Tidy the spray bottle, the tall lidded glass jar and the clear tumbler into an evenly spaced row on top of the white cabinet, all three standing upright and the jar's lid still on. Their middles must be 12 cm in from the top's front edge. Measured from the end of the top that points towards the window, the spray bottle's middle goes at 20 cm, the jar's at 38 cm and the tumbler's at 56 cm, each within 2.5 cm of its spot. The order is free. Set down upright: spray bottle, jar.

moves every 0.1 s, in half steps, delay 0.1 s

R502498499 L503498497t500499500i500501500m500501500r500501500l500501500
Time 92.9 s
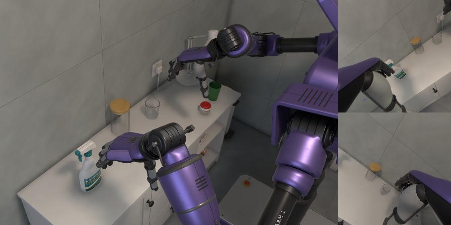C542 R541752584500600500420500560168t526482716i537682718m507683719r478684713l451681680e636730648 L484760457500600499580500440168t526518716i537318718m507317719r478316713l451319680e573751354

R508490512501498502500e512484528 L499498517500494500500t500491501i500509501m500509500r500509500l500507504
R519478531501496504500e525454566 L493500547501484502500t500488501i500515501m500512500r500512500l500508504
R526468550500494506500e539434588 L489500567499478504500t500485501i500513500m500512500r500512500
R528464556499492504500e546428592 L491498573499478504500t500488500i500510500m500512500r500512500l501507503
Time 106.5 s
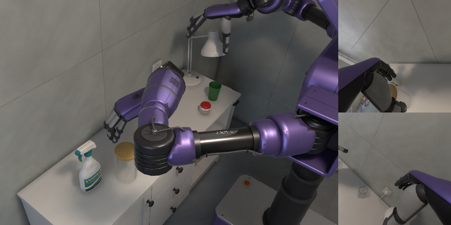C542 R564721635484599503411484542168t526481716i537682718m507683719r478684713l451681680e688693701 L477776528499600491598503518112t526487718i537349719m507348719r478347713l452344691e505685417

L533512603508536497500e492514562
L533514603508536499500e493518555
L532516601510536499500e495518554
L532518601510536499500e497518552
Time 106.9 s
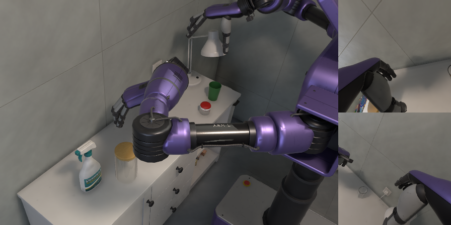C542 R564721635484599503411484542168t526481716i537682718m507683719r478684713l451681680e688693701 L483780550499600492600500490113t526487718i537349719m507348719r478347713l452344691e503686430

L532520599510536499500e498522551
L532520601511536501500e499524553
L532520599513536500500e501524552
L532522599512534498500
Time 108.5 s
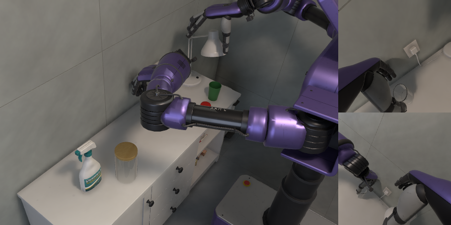C542 R564721635484599502411484542168t526481716i537682718m507683719r478684713l451681680e689693701 L501795613500600500580500440113t526487718i537349719m507348719r478347713l452344691e507695472

L503548497t500495500m500505500r500505500
L502564495i500504500m500505500r500505500l500504500e510542516
L501560497t500494500i500503500m500501500e510538516
L502548499503500501500t500499500i500501500m500501500e510536516
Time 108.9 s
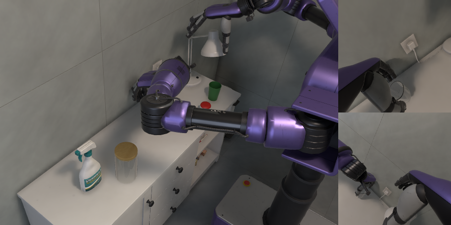C542 R564721635484599502411484542168t526481716i537682718m507683719r478684713l451681680e689693701 L501805612501600500580499440103t527483718i537353719m507353719r478352713l452349691e507700472

L504534499e509530514
L503516497
L501504497
hold
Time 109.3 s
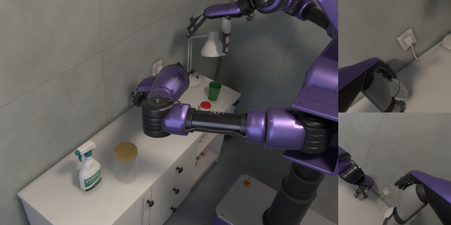C542 R564721635484599502411484542168t526481716i537682718m507683719r478684713l451681680e689693701 L501812612500600501580500440101t526482718i537354719m507354719r478353713l452349691e508704473

hold
Lt500496500i500504500m500504500r500504500l500503500
Lt500489500i500512500m500512500r500512500l500511500
Lt500489500i500512500m500512500r500512500l500511500
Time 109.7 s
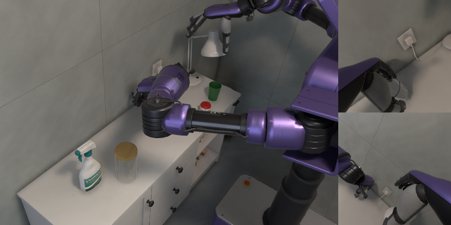C542 R564721635484599502411484542168t526481716i537682718m507683719r478684713l451681680e689693701 L501812613500600501580500440096t527479718i537357719m507356719r478356713l452352691e508704473

Lt500490500i500512500m500512500r500512500l500510500
Lt500491500i500512500m500512500r500512500l500510500
Lt500491500i500512500m500512500r500512500l500510500
Lt500502500i500499500m500499500r500505500
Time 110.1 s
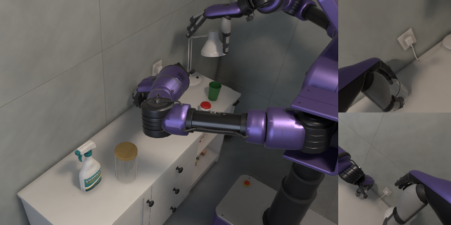C542 R564721635484599502411484542168t526481716i537682718m507683719r478684713l451681680e689693701 L501812613500600501580500440069t527468718i537373720m507372719r478373713l452368691e508704473

Lt500488498i500503499m500500499
Lt501475495i500509498m501504498
Lt502467493i499516497m501508498
L502496499m500509497
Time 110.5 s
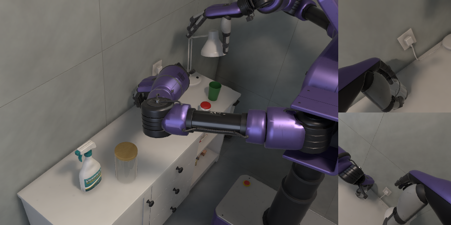C542 R564721635484599502411484542168t526481716i537682718m507683719r478684713l451681680e689693701 L501812613500600501580500440067t526465717i537373719m507371719r478376713l452372691e508704473

L502486499t503468493i499520496m500513497r500503500l500504500
L502474499
L502462499
L502460499
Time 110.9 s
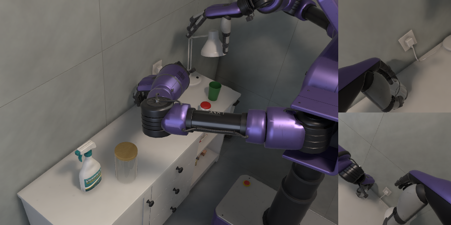C542 R564721635484599502411484542168t526481716i537682718m507683719r478684713l451681680e689693701 L501809613500600501580501440066t527464717i537373719m507371719r478379713l452376691e508704472

L502472499
hold
hold
hold
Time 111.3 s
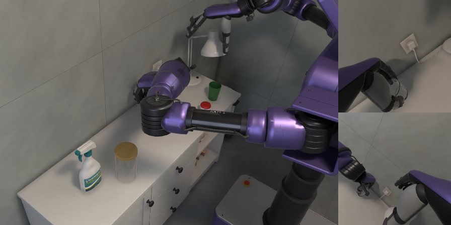C542 R564721635484599502411484542168t526481716i537682718m507683719r478684713l451681680e689693701 L501805613500600501580500440066t527464717i537373719m507371719r478379713l452376691e507701472

L502496476
L503496453e493498475
L501496428
L502496413
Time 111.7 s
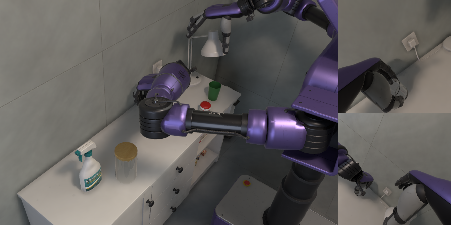C542 R564721635484599502411484542168t526481716i537682718m507683719r478684713l451681680e689693701 L501805606499600501580501440066t527464717i537373719m507371719r478379713l452376691e506700468

L501498403
L501500398e494498426
L500502396e496492425
L502502396e499490429
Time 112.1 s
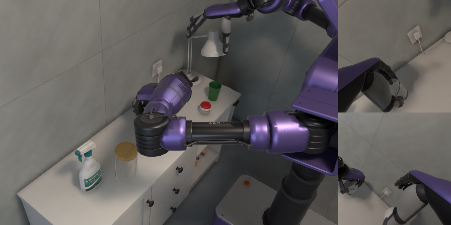C542 R564721635484599502411484542168t526481716i537682718m507683719r478684713l451681680e689693701 L501804586498600503580503440066t527464717i537373719m507371719r478379713l452376691e504700448

L502502396492500496500
L500500396
L500500396
L502500400e511492427
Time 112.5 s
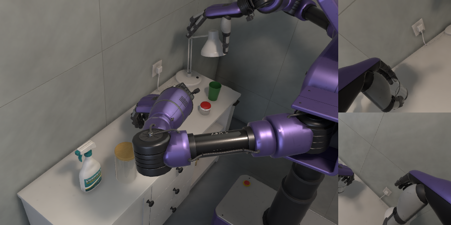C542 R564721635484599502411484542168t526481716i537682718m507683719r478684713l451681680e689693701 L501804564498600502580503440066t527464717i537373719m507371719r478379713l452376691e505698427

L502502408e512490437
L501506423e512494447
L500518445e508504474
L500532464e502510499
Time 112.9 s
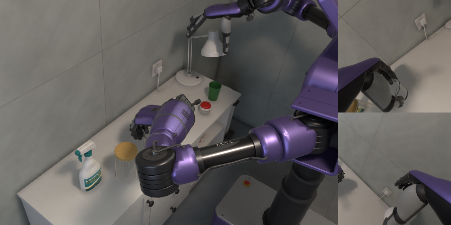C542 R564721635484599502411484542168t526481716i537682718m507683719r478684713l451681680e689693701 L502805546499600502580502440066t527464717i537373719m507371719r478379713l452376691e509697407

L503534484
L502524493
L501508497
hold
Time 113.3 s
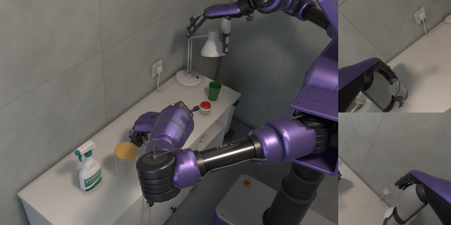C542 R564721635484599502411484542168t526481716i537682718m507683719r478684713l451681680e689693701 L502812543500600500580500440066t527465717i537373719m507371719r478379713l452376691e510699405

hold
hold
L502500499t501484497i500510498m500506498
Lt500501500i500501500m500501500
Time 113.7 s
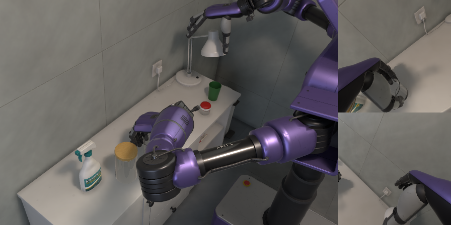C542 R564721635484599502411484542168t526481716i537682718m507683719r478684713l451681680e689693701 L502812543500600500580500440066t527465717i537373719m507371719r478379713l452376691e510699405

Lt500501500i500498500m500499500r500498500l500498500
Lt500502500i500497500m500497500r500497500l500497500
Lt500502500i500496500m500495500r500495500l500495500
Lt500506500i500492500m500492500r500488500l500488500
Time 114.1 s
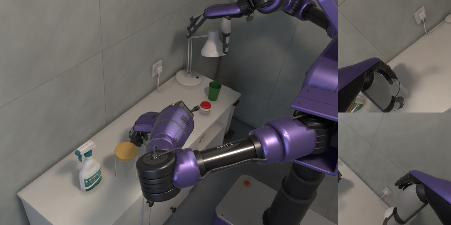C542 R564721635484599502411484542168t526481716i537682718m507683719r478684713l451681680e689693701 L502812543500600500580500440072t527468717i537371719m506369719r478377713l452373691e510699405

Lt500513500i500486500m500487500r500482500l501483500
Lt500510500m500490500r500483500
Ll500490499
hold
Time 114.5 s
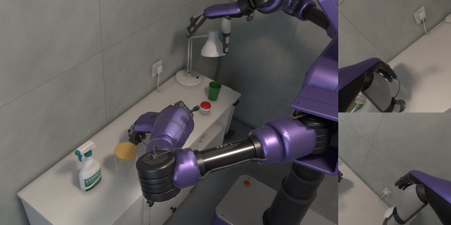C542 R564721635484599502411484542168t526481716i537682718m507683719r478684713l451681680e689693701 L502812543500600500580500440097t527480717i537357719m506356719r478357713l453356691e509699405

Ll499497500
hold
hold
hold
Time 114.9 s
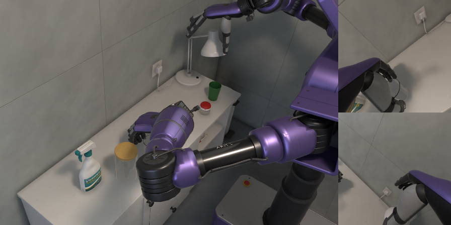C542 R564721635484599502411484542168t526481716i537682718m507683719r478684713l451681680e689693701 L502812543500600500580500440098t527480717i537356719m506356719r478355713l452351691e509699405

L502468499t500497500i500501500m501501500r500502500l500503500
L501436497t500492500i500504500m501502500
L496408495t500497500i500501500m500501500r500502500e496458495
L492400490t500493500i500504500m500503500e497452492
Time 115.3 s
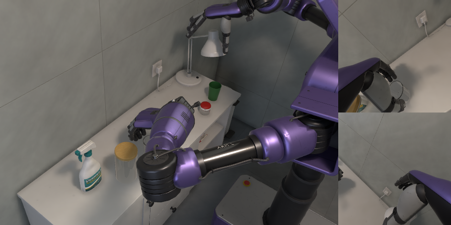C542 R564721635484599502411484542168t526481716i537682718m507683719r478684713l451681680e689693701 L502803543500600500580501440091t527475717i537359719m507357719r478357713l452354691e510697404

L477396482497502499500t500503500i500499500m500501500e502452480
L468402473i500499500m500501500e506456475
L454410465499502498500e512460466
L445416457499502498500
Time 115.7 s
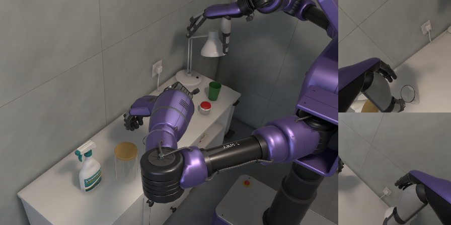C542 R564721635484599502411484542168t526481716i537682718m507683719r478684713l451681680e689693701 L496782539500600500579501439092t527477717i537358719m507358719r478357713l452354691e512687396

L438426449499502498500
L433432447500502500500
L430440444
L427446440500500500500
